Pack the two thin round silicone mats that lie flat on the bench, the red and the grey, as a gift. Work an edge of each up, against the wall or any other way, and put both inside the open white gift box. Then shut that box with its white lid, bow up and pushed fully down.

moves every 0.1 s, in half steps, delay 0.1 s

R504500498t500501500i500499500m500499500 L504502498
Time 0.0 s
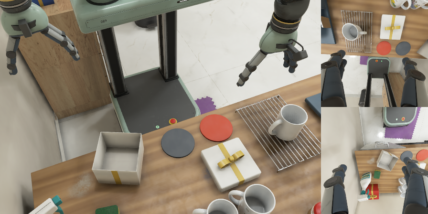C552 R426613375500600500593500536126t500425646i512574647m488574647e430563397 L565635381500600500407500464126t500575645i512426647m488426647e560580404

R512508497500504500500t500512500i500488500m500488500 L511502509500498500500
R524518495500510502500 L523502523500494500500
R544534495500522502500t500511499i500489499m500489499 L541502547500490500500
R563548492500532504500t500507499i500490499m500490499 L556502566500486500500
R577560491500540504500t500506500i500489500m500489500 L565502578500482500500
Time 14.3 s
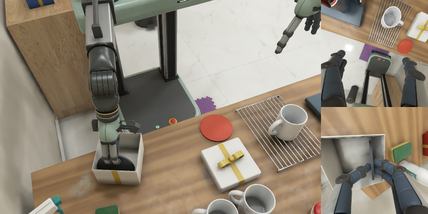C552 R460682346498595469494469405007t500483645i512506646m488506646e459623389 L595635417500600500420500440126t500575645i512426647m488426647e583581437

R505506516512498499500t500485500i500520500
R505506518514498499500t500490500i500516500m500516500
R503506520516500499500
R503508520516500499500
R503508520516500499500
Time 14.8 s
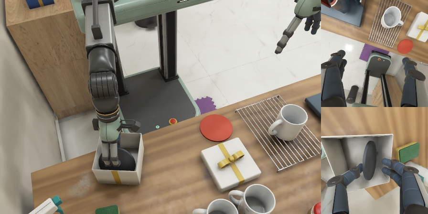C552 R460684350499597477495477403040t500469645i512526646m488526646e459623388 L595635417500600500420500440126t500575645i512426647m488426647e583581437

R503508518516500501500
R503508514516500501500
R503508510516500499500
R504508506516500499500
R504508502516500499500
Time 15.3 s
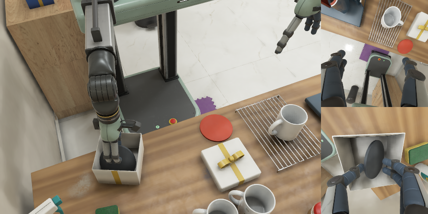C552 R461685353499599488495488401041t500469645i512526646m488526646e459623384 L595635417500600500420500440126t500575645i512426647m488426647e583581437

R504508500516500499500
R502508500516500499500
R502506500514500499500
R502504502514500501500
R504498508512500501500
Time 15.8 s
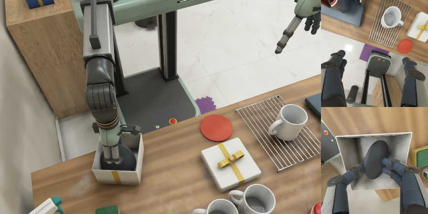C552 R461687354500600499495499400041t500469645i512526646m488526646e459624378 L595635417500600500420500440126t500575645i512426647m488426647e583581437

R503488514510500501500
R505468516
R505448510
R508428502498500500500t500503500
R508416496496500500500t500504500
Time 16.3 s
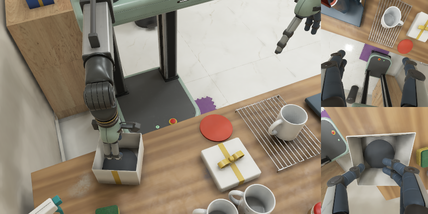C552 R461681357500600504495504400040t500469645i512526646m488526646e459618378 L595635417500600500420500440126t500575645i512426647m488426647e583581437

R506424494
R506444496
R504468496
R504484498
hold
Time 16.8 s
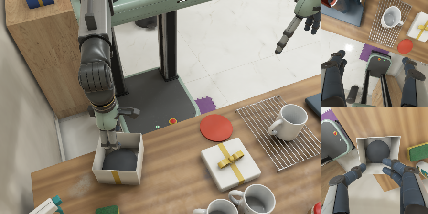C552 R462668356500600503495503400037t500473645i512526646m488526646e459608379 L595635417500600500420500440126t500575645i512426647m488426647e583581437

hold
R502500498
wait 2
R518504505500494500500t500487500i500513500m500513500
R537508510500486500500t500481500i500519500m500519500
R565514520500474500500
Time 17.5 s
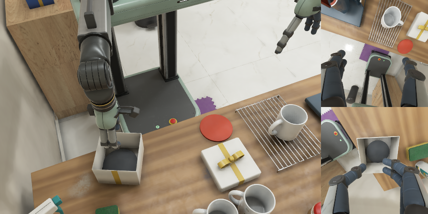C552 R463667357500600503496503400047t500467645i512531646m488531646e461608379 L595635417500600500420500440126t500575645i512426647m488426647e583581437

R584518527502464502500t500490500
R600520534502458502500
R606522537502456500500
R608522537502454500500
R608522537504454500500
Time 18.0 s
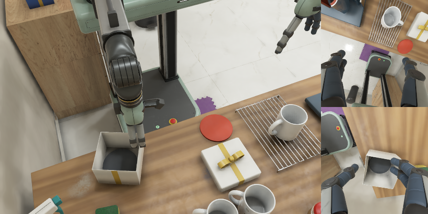C552 R481671363499600503523503403074t500454645i512545646m488545646e478611385 L595635417500600500420500440126t500575645i512426647m488426647e583581437

R608522537504454500500
R608522537504454500500
R608524537502454500500
R610524537502454502500
R610522539502454502500
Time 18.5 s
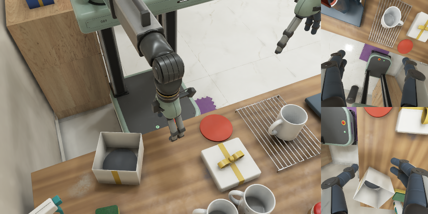C552 R504676371497600505554506416074t500454645i512545646m488545646e498615390 L595635417500600500420500440126t500575645i512426647m488426647e583581437

R610522537502454502500
R608522537502454500500
R608524537502456500500
R608524539502456502500
R608522539502454502500
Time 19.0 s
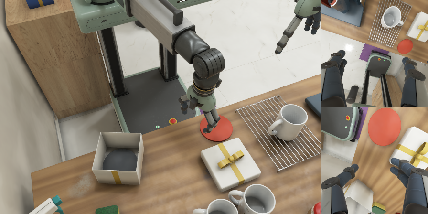C552 R526680379494600504579507439074t500454645i512545646m488545646e519619397 L595635417500600500420500440126t500575645i512426647m488426647e583581437

R606522537502456502500
R598520534502460502500
R577516525502468502500
R553512517500478500500
R529508510500488500500
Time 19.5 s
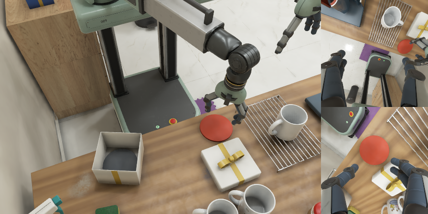C552 R546684386491600503593510464074t500454645i512545646m488545646e537623402 L595635417500600500420500440126t500575645i512426647m488426647e583581437

R516506505500494500500
hold
hold
hold
R504522500
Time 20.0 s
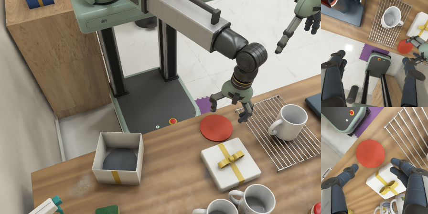C552 R548685387491600503594510468074t500454645i512545646m488545646e538623402 L595635417500600500420500440126t500575645i512426647m488426647e583581437

R506544500
R508572500502498500500
R508586500
R506588500
R502576500
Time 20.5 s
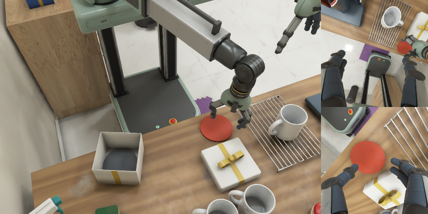C552 R549700387491599504595510469074t500454645i512545646m488545646e539634402 L595635417500600500420500440126t500575645i512426647m488426647e583581437

R492552504
R478532507
R459514514
R445506517
R435504522
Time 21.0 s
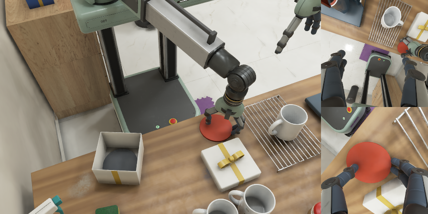C552 R544705389491600503595509469075t500454645i512546646m488546646e534640404 L595635417500600500420500440126t500575645i512426647m488426647e583581437

R431504522m500500501
R430504524i500500501
R433504522m500499501
R441504518
R451502515i500498500m500496500
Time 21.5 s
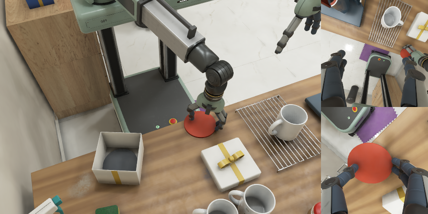C552 R528705394492600503595509469077t500454645i512547647m488548647e520639410 L595635417500600500420500440126t500575645i512426647m488426647e583581437

R471492508
R488480503m500495500
R502472498m500498500
R506472498
R506482498m500501500
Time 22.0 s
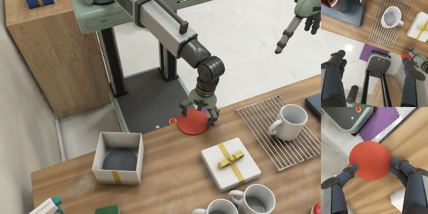C552 R526701395491600503595510469074t500453645i512545647m488544647e517636411 L595635417500600500420500440126t500575645i512426647m488426647e583581437

hold
R504498498
hold
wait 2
R496502502498500494500t500512500i500488500m500488500
R488502503495498486500
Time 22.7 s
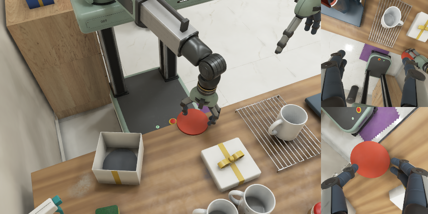C552 R526699395491600503595510469074t500454645i512545647m488545647e517635411 L595635417500600500420500440126t500575645i512426647m488426647e583581437

R473500508493494476500t500512500i500488500m500488500
R465498510490492467500t500512500i500488500m500489500
R459498512488490461500t500504499i500497499m500497499
R457500513488490459500t500504500i500496500m500496500
R455502513489490457500t500504499i500497499m500497499
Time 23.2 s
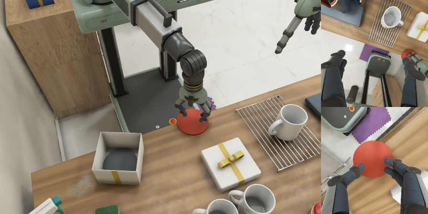C552 R520699397512599497596488474043t500470645i512530646m488530646e498634419 L595635417500600500420500440126t500575645i512426647m488426647e583581437

R457502513489490457500t500510498i500492499m500492499
R457506511491490457500t500502500i500498500m500499500
R461510512491490457500t500506499i500495499m500495499
R467522508493490457500t500497502i500501501m500501501
R476532507492492459500
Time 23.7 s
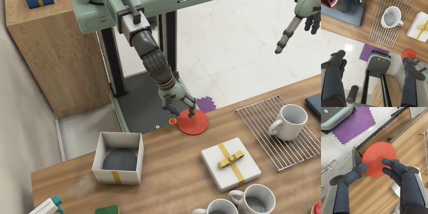C552 R511701400545589492587454484031t500476644i512524646m488524646e475639426 L595635417500600500420500440126t500575645i512426647m488426647e583581437

R486538503492492463500t500496501
R494538500494494470500
R510532499495496478500
R524522495
R532514496500498494500
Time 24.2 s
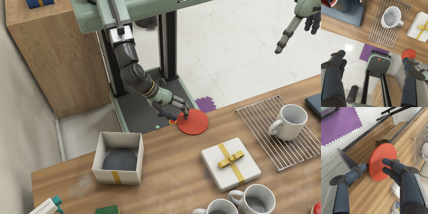C552 R511707400563577491576436489036t500473646i512526647m488526647e466650427 L595635417500600500420500440126t500575645i512426647m488426647e583581437

R534506496
R524504497
hold
hold
hold
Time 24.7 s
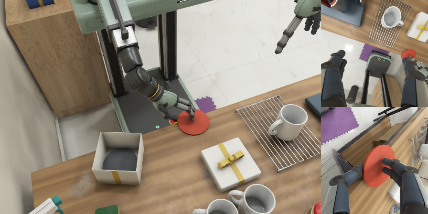C552 R515708400564576491576435489037t500472646i512526647m488526647e469651426 L595635417500600500420500440126t500575645i512426647m488426647e583581437

hold
R506502502t500505500i500495500m500495500
R508502504
R510502507t500505500i500495500m500495500
R510502507t500505500i500495500m500495500
Rt500505500i500495500m500495500
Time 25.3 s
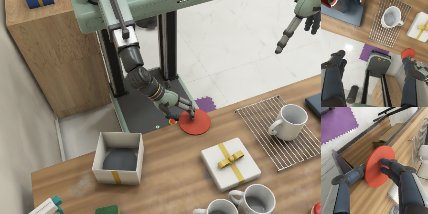C552 R516708401564576491576435489026t500478646i512520647m488521647e470651426 L595635417500600500420500440126t500575645i512426647m488426647e583581437

R506498502t500502500i500495500m500495500
R506490500t500503499i500497499m500498499
R506480498t500509497i500493498m500494498
R508468498t500515494i500490496m500490496
R510460499t500514494i500490496m500490496
